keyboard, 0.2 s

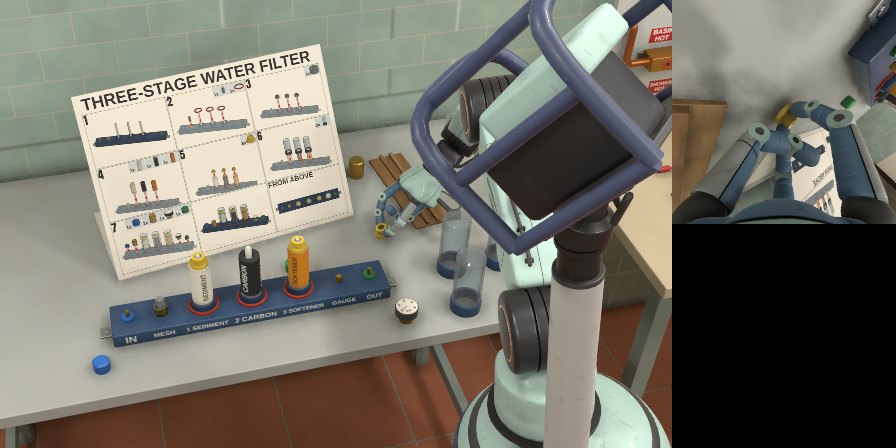R 114 1247 1436, -58 78 -23, -73 -62 -27, 28, tips 0 29 103, 17 8 146, -17 8 146. Base. Camera 1266, 0 65 76, 100 -1 0

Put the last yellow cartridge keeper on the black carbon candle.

> d1 f2 k1 j2 x15
